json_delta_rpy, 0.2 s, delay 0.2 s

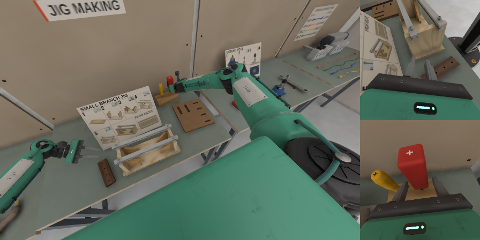R 893 -323 144, 82 8 -57, 9 -100 -2, 66. L 559 255 127, -19 -78 -59, -87 41 -27, 26. Base. Camera 125 -32 765, 55 -27 -79, -43 -90 0

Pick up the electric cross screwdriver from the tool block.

{}
